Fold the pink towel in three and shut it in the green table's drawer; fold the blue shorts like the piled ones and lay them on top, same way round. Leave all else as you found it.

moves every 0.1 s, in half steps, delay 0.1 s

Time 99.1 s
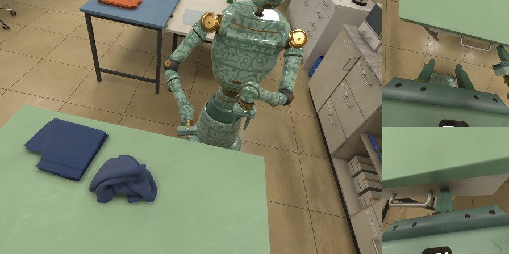C547 R534756443512556418401515496000e501695548 L596720459496596474401501517051e660693499

R498500478
R496500474
R499502498500500500500
R501500498
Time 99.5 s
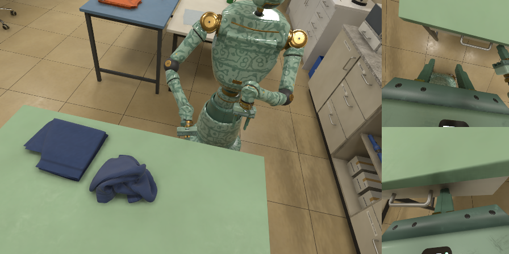C547 R534756442512556418401515496000e501695546 L596719459496596474401501517051e660693499

R501502498
hold
hold
hold
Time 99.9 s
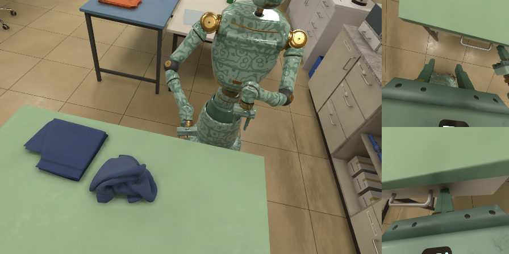C547 R534756442512556418401515496000e501695547 L596720459496596474401501517051e660693499

R503492518498498501510
R503484539498498501515
R500482550
R501482552498500501507
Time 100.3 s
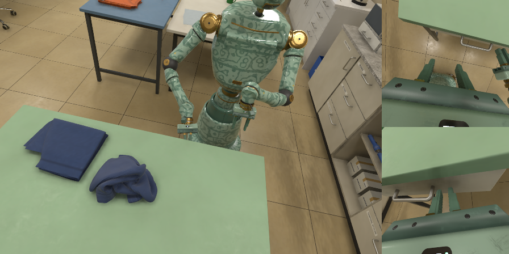C547 R534754447513556418401515495015e499695551 L596720458496597474401501517051e660693499

R502484549
R501480546500500500509 L502496499500500500505
R498464534506502500500 L510484497
R496446522515504500509e460456493 L517470495502500499505
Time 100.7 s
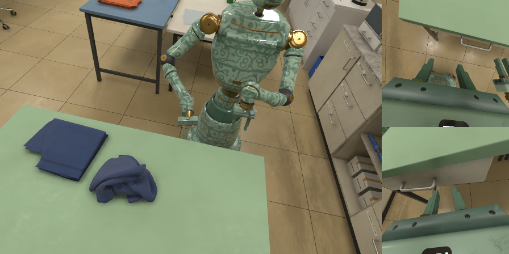C547 R534750458512556418401515495031e494694560 L597719458496597474401501517056e660693499

R496438516519504501500e459448481 L521464494e522474475
R496438514520504503508e465452479 L523464493504500499506e531462464
R496438514520504503500 L526464495504500499500e534456461
R496436516520504503509 L523462493504500501505e535452465
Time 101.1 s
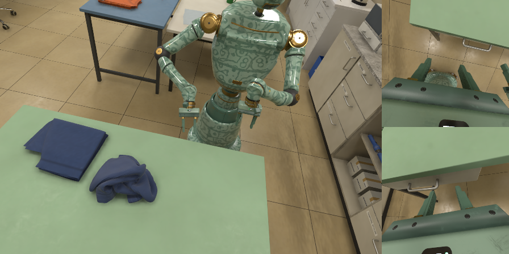C547 R533737461509566425401514500048e486684558 L601712457497597476401501517067e665688494

R496436516520504503500 L523464493504498501500e534448467
R496436514521504500509 L524464495504498499506e533448470
R496436514521504500500 L524464495504500499500e528456475
R496436514520504503507 L521462494504500501505e523462481
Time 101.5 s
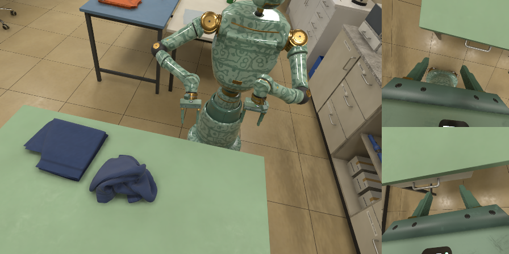C547 R532723465506576436401512505066e482676555 L606704456497598478401501516078e672677487

R494436508521504502500 L523462493e524458482
R494436502521504502508 L523464493502500499506e526452482
R494434500521504502500 L523464493504500499500
R494436500521502502507 L523464493504500499505
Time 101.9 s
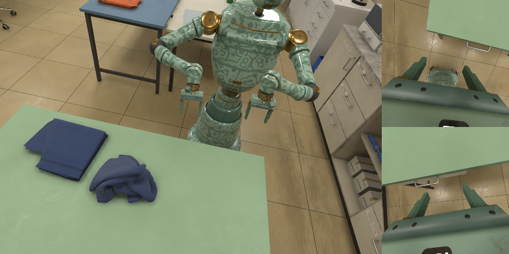C547 R531710467503585448401509510081e480669549 L611696454497598480401500517089e678668483

R494436500523502501500 L522464496504500501500
R494436502524502503507 L522464496504500501506
R494436502521502502500 L523462493
R492436500521502502508 L523462493502500499505
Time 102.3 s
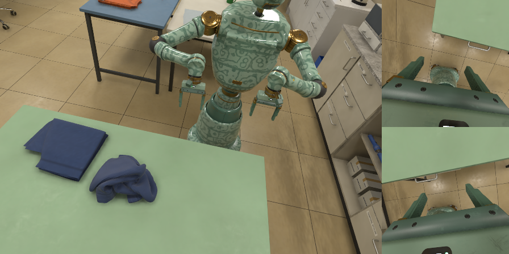C547 R530697467501593463401506512095e481661540 L616688453497599483401500517100e682661481

R492436500521502502500 L522464496504500499500
R494436502522504504507 L522464496504500499505
R494436502522504504500 L523464493
R494442502520502503500 L523466493502500499500
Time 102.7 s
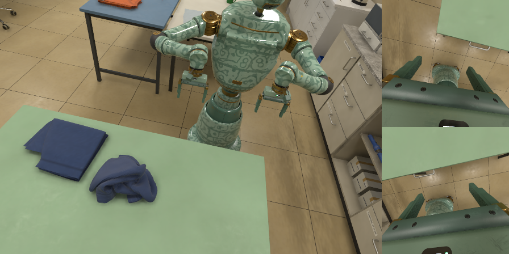C547 R528683467498598478401502515110e482651532 L621681452497599485401500517110e686653480

R496462501513500500500 L514478498
hold
hold
hold
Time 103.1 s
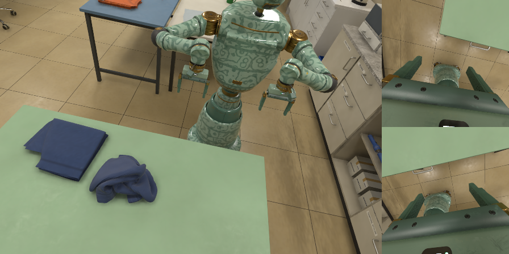C547 R527677467498599486401500515110e484643528 L623677451498599486401500517110e689649480

L500498500
B501498500
B503494500
B506489500
B508484500
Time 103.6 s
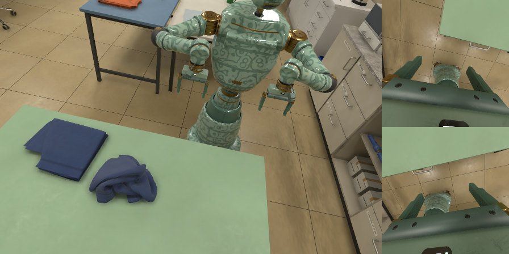C547 R526677467498599485401500515110e483643528 L622677451498599486401500517110e687649480

B511480499
B513476499
B515472500
B517468500
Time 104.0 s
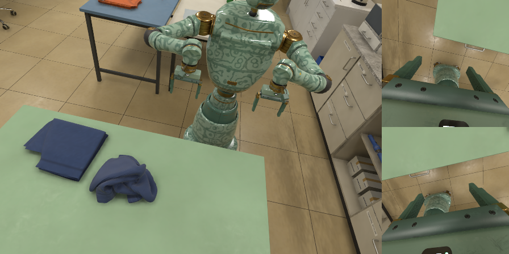C547 R517677464498599485401500516110e474643525 L613677448498599486401500517110e678649476

B518465500
B520462500
B522460499
B523458499
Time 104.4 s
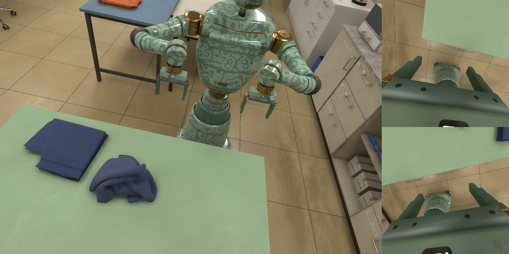C547 R501677459498599485401500516110e458643520 L597677442498599486401500517110e662649471

B524455500
B525453500
B525452499
B525452499
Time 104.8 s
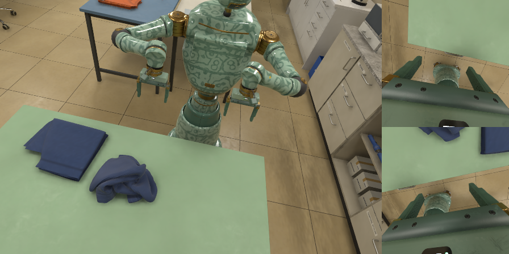C547 R480677452498599485401500516110e437643513 L576677435498599486401500517110e641649464

B525452500
R501498502 B526452500
B525453499
B524455499
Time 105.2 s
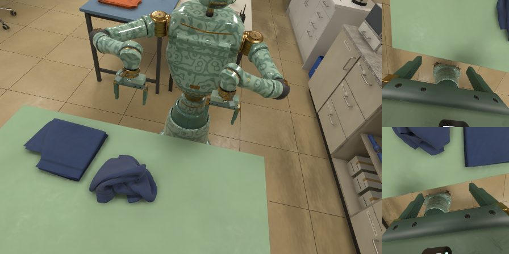C547 R458677445498599485401500516110e415643505 L553677428498599486402500517110e619649456

B524456499
B523457500
B521460500
B520463500
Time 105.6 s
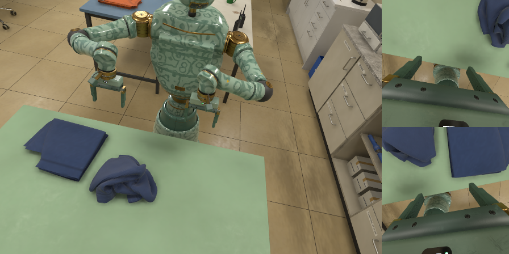C547 R436677438498599485401500516110e394643499 L532677421498599486402500518110e598649449

B518466499
B516469499
B514473500
B512477500
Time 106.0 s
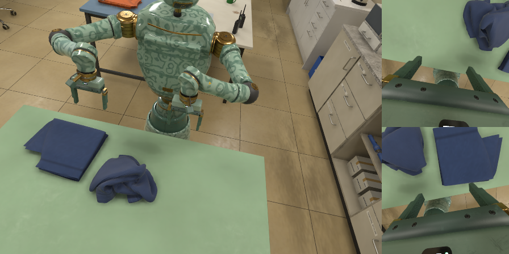C547 R420677433498599485401500516110e378643494 L516677415498599486402500518110e581649444

B510482500
B508486500
B505490500
B503495500
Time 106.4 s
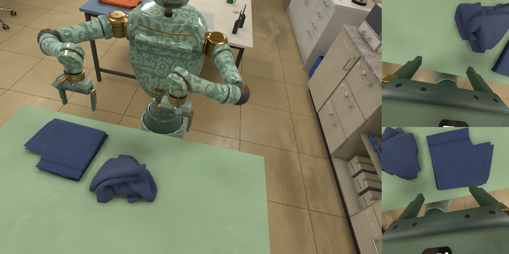C547 R411677430498599485401500516110e369643491 L507677412498599486402500518110e572649441

hold
hold
hold
hold
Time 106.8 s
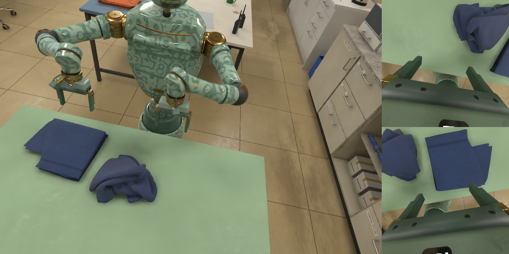C547 R410677429498599485401500516110e367643490 L506677412498599486402500518110e571649440

hold
hold
hold
B501500500
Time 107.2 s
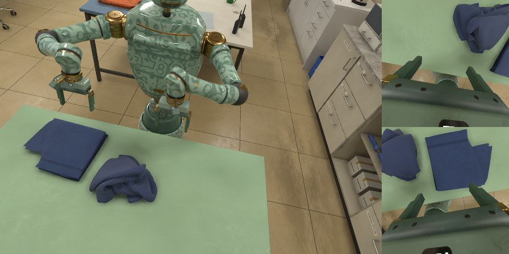C547 R410677429498599485401500516110e367643490 L505677412498599486402500518110e571649440

B504500500
B508500501
B512500501
B516499501
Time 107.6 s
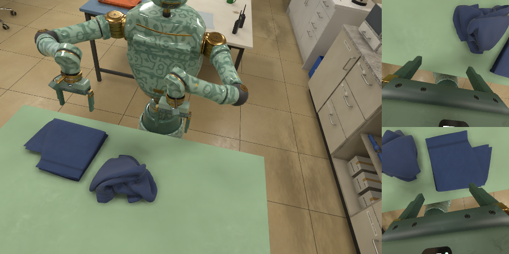C547 R410677428498599485401500516110e367643489 L505677411498599486402500518110e571649439

B519499501
B521499502
B522499502
B523499502
